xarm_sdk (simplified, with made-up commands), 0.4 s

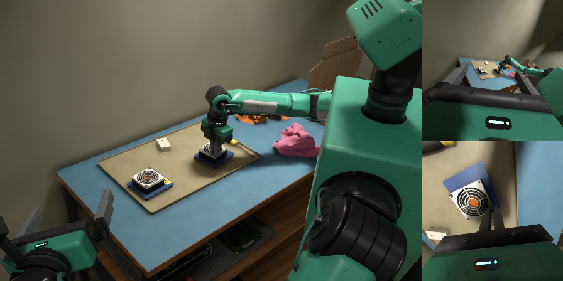R 482 -387 60, -1 0 -100, -86 51 0, 7. L 499 350 415, 35 -93 -7, -88 -35 33, 110. Base. Camera 163 742 853, 24 -81 -53, -95 -32 5
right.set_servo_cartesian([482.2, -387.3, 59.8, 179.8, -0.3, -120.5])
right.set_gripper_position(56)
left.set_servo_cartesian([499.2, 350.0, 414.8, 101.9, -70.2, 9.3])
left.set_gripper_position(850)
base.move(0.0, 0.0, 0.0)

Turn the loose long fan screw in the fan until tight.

right.set_servo_cartesian([481.9, -387.7, 60.7, 179.7, -0.3, -112.5])
right.set_gripper_position(172)
left.set_servo_cartesian([499.2, 350.0, 414.7, 101.9, -70.3, 9.3])
base.move(-0.1, -0.2, 0.0)
